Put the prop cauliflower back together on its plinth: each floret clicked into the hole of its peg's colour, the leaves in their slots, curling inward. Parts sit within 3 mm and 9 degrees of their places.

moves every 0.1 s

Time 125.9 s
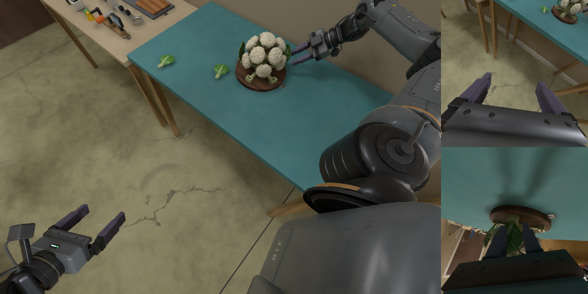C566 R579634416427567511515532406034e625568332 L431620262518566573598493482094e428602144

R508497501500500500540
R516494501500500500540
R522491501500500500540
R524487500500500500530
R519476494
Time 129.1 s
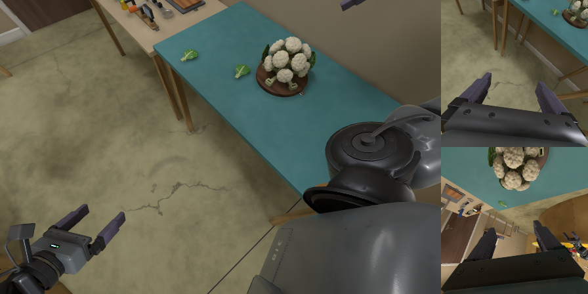C566 R575569395427567510516532407078e624534310 L425624257517566573598493484094e424606140

B489476571
B488476574
B488476576
B489476574
B489477570
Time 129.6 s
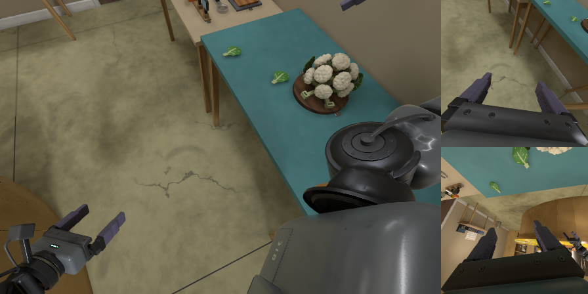C566 R575566397427567509518532407078e626530313 L427620257516566573599493485094e428602140

B490479563
B491482556
B492485548
B494488537
B496492526
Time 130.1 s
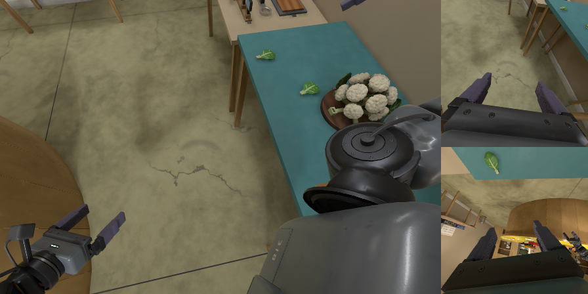C565 R575569393427567512514532406078e622533306 L422623259519566573598493481094e418605142

B497496514
hold
hold
hold
hold
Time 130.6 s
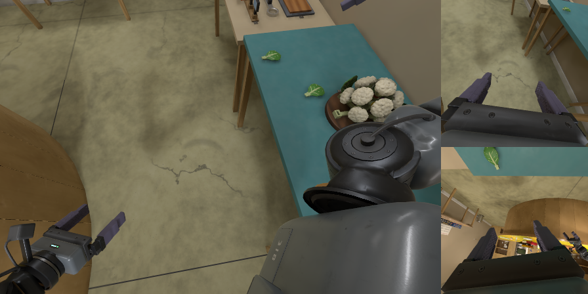C566 R581568393427567512513532406078e628533306 L427622260519566573598493480094e423604143

hold
hold
R499503505504496499503
R497507511510491498500
R495512517515485496500
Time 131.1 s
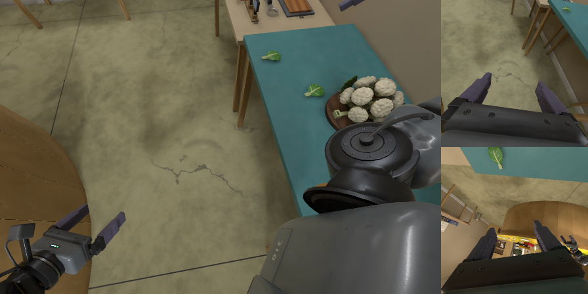C566 R580569396427568512520538410081e627532308 L427622260519566573598493480094e423604143

R494516521519481495500
R494518522521479494500
R496519521522477494500
R497520519522476494500
R498520516522477495500
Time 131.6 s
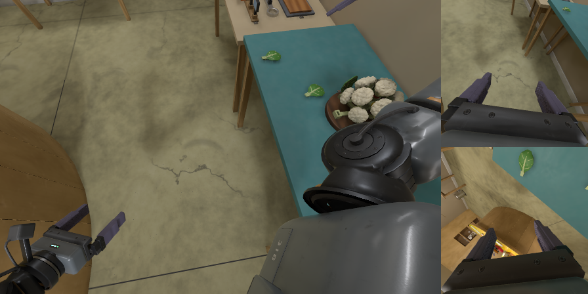C566 R578579407430571510557563447081e619529317 L427622260519566573598493481094e423604143

R499522514521476495500
R500522512520476495500
R501522510520475495500
R503522508520474495500
R504523505518474495500
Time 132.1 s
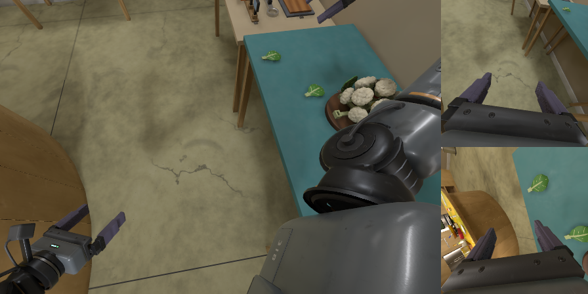C566 R578591413434575505575566506081e613529324 L427622260519566573598493480094e423604143

R504523503518474495500
R506522501517473496500
R507522499516473497500
R508522497516472497500
R509522495515472497500
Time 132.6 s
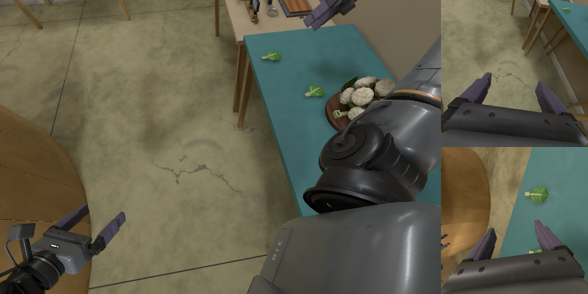C566 R582603413439579497561549563081e608530330 L427622260519566573598493480094e423604143

R511522493514471498500
R512521491514471499500
R513520489513471499500
R514520486512470499500
R515519484511469500500
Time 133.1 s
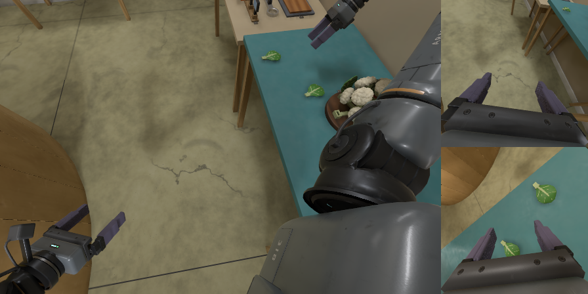C566 R588615408447584485515527595081e604532334 L427622260519566573598493480094e423604143

R516518483510469501500
R517517482509469502500
R518517479508469502500
R519517477507469503500
R519516476506469504500
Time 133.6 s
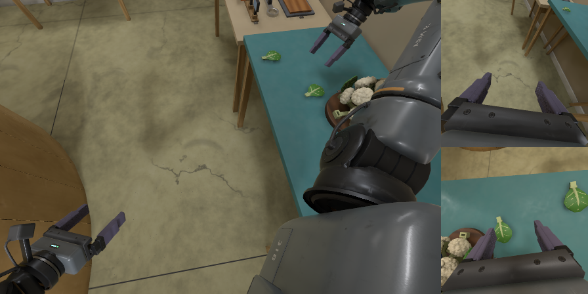C566 R598625396457586471457509590081e600534338 L427622260519566573598493480094e423604143

R518516476505471504500
R517515477503474504500
R512515481502480504500
R506515486501487503500
R502510492500494501500
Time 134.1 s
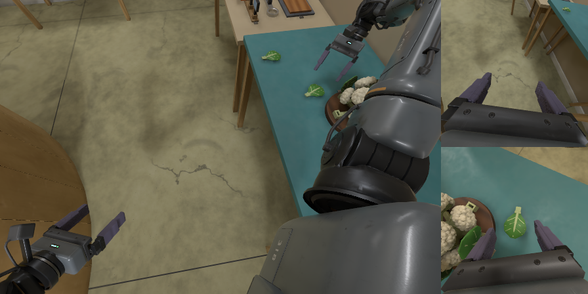C566 R605633385466585459423500563081e597537341 L427622260519566572598493480094e423604143

R500504497
hold
hold
R498509497
R496518494
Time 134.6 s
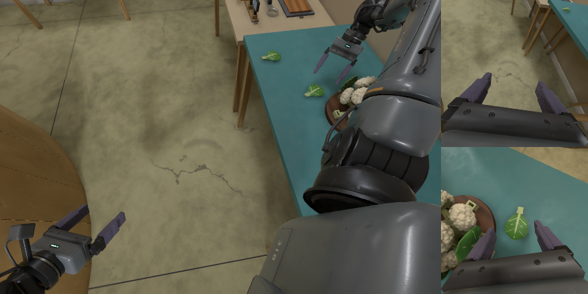C566 R605636384467585459422500562081e596537342 L427622260519566573598493480094e423604143

R494524491500499500500
R494526491
R495524492
R496519494
R497512496
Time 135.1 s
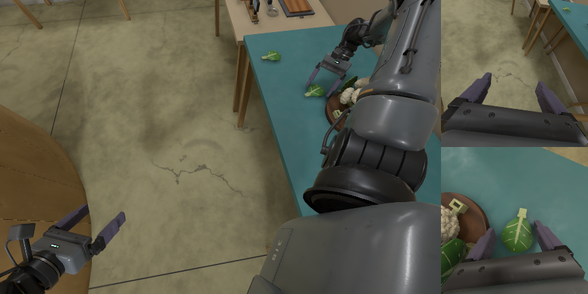C566 R602649380467585458421500562081e593542345 L427622260519566572598493481094e423604143

hold
R499501500
hold
hold
R500500500500500500497
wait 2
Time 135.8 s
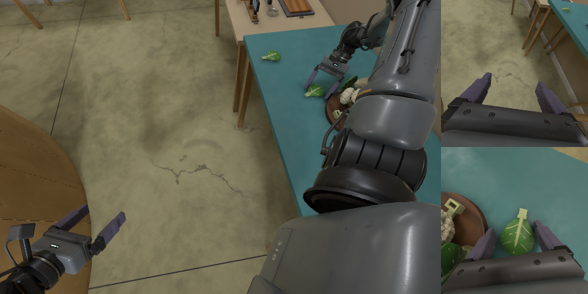C566 R602650379467585458421500562078e593543346 L427622260519566573598493480094e423604143

R500500500500500500497
hold
R500500500500500500497
hold
R500500500500500500497
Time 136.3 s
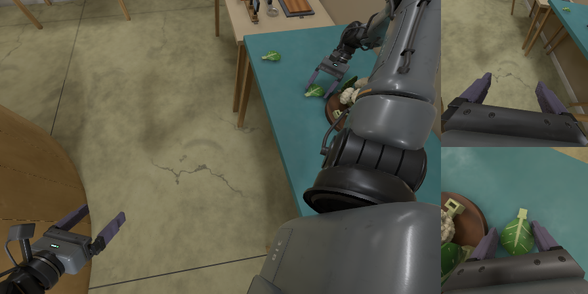C566 R602650379467585458421500562072e593543346 L427622260519566573598493480094e423604143

hold
R500500500500500500497
hold
R500500500500500500497
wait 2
R500501500500500500497
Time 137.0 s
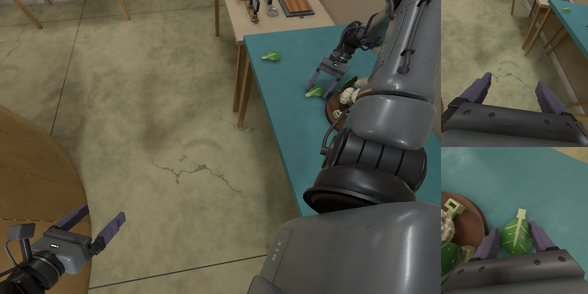C566 R602650379467585458421500562064e593543346 L427622260519566573598493480094e423604143

hold
hold
hold
R500491500500500500497
R499480500500500499496
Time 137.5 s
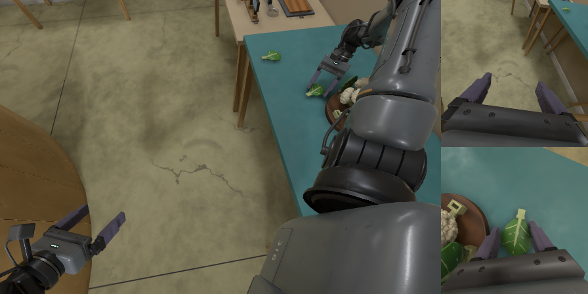C566 R602647379467585458421500562061e593542345 L427622260519566572598493480094e423604143

R493475500500501495508
R484475499499501489500e467465498
R473480497499502479508e441460500
R466486494500503471500
R464489489502504468500
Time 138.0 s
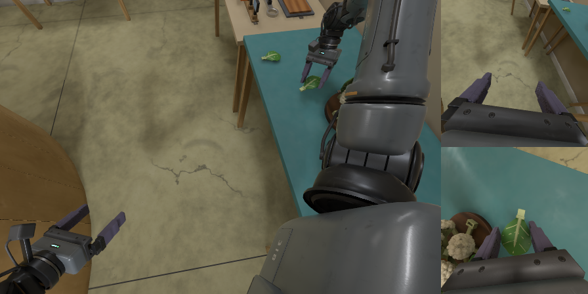C565 R585637376498591459430528566060e563525343 L422623260520566572598493480094e417605143

R467491486504504469500e418480485
R479494488504503477500e463482484
R490495491502502485500e501483488
R495494493502501489500e508488492
R495494494502501490500e503493494
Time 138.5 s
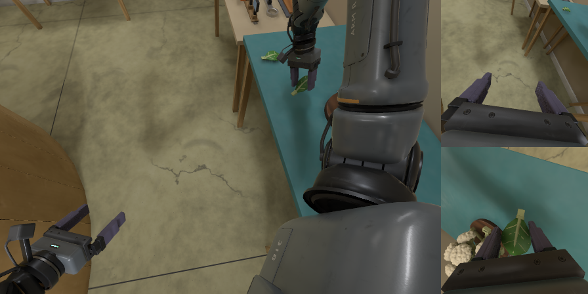C566 R580633372529589464446546570059e549514338 L427623260519566572598493480094e422604143

R493495493503501490500e501495496
R493496492503501489500e500497498
R496494487505502483500e499498498
R499490478509503475500e495500499
R506488472512502470500e490502501
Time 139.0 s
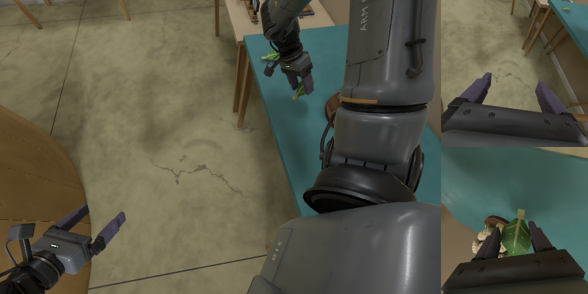C565 R573630362556578472466553578059e544513335 L422623260520566572598493480094e416605143

R514487470513501469500e489508505
R524488470515500469500e494515511
R531489472517499470500e494522515
R536491475517498473500e485526515
R539494479516497475500
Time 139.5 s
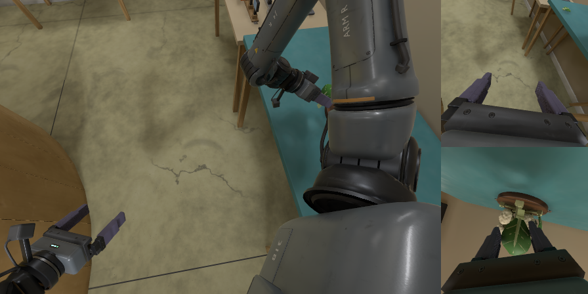C566 R593623348591542492490539592059e543521342 L427622260519566572598493480094e422604143

R537501486512497482500
R533508495506499492500
R527511501502500498500
R522512503
R514509502
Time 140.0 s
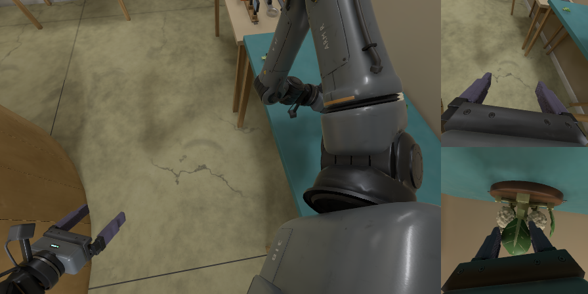C565 R604629345595530496493532595059e537534347 L422623260520566572598493480094e417605143

R505504501
R501501500
hold
hold
R503502501499500500500
R506505501498500500500
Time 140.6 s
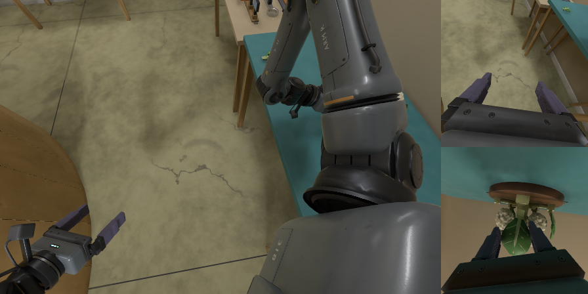C566 R610629347595531497492532594059e543534349 L427622260519566573598493480094e423604143

R506505501
R505505501499499500500
R502505500
R500505500
R500506500
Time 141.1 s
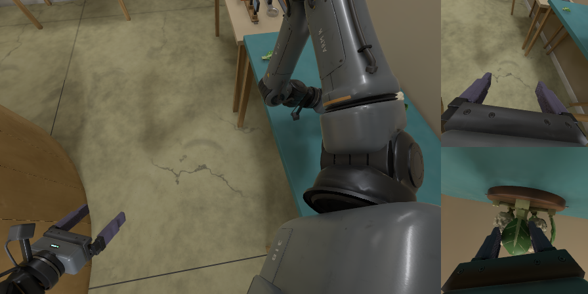C566 R612632347595531497492534594059e544537351 L427622260519566572598493480094e423604143

R500507500
R500507500
R500507500
R500505500
R500503500
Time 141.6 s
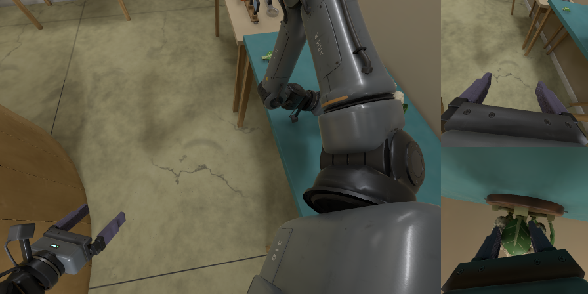C566 R612635347595531497492534594059e544541352 L427622260519566572598493480094e423604143

hold
hold
hold
R500500500500500500519
R499499500500500501500
R493499499
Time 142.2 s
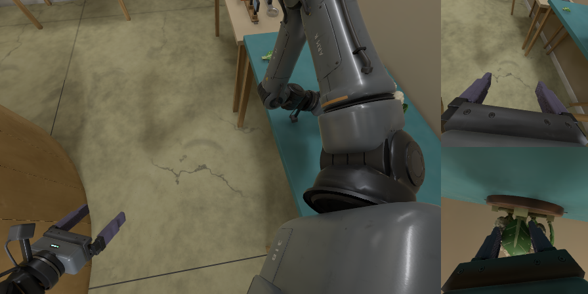C566 R612636347595531497491534594061e544541352 L427622260519566573598493480094e423604143

R487500498
R485500498
R486500498
R492500498
hold
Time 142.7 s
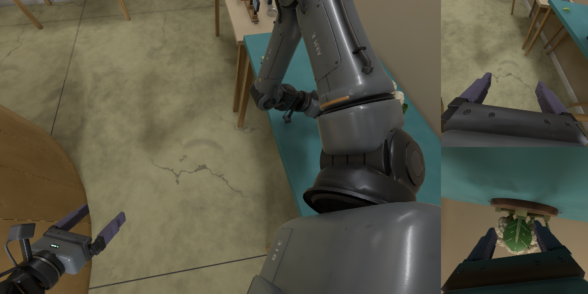C566 R605636346595532497491534594078e541540351 L427622260519566572598493481094e423604143

hold
hold
R499501507500500499460
R498501513500501499460
R500500514500501500460
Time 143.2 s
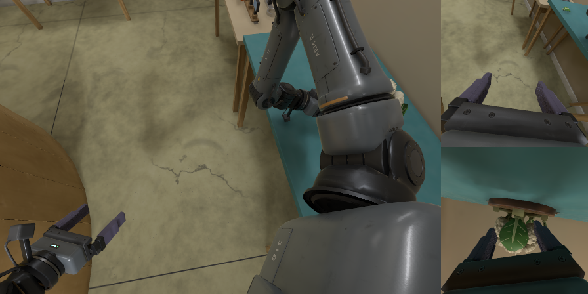C566 R605636349595531497492534594077e540541351 L427622260519566572598493480094e423604143

R503500512
R506500507500499500472
R508500502
R507500500
R504500500
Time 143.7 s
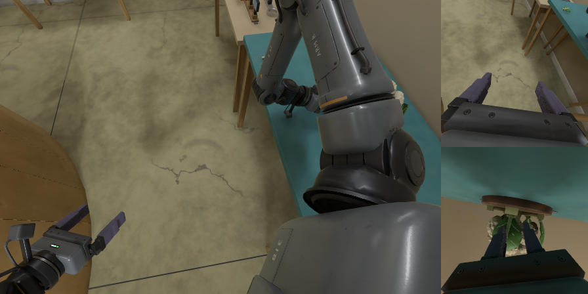C566 R608636352595531497492534594034e542541351 L427622260519566573598493480094e423604143

R500500501
R498500500
R496500499
R496500499
R495500499
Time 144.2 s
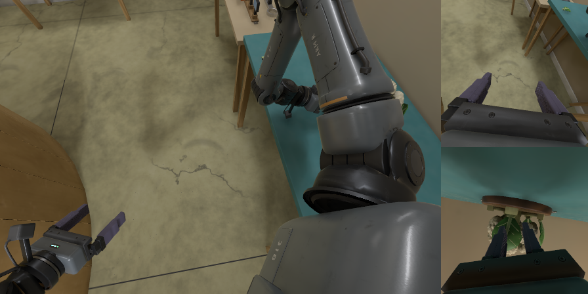C566 R607636352595531497492534594034e541541351 L427622260519566572598493481094e423604143

R495500499
R497500500
R499500500
hold
hold
R491498499500500500540
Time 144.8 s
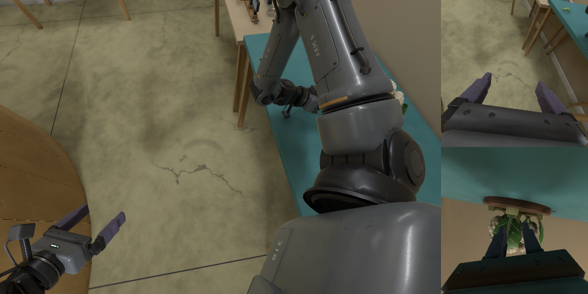C566 R606636352595531497492534594034e541541351 L427622260519566573598493480094e423604143

R481496499500500500540
R473496500501500501540
R470496503502501504540
R473497515506501514540e511468490
R477498528511501524536
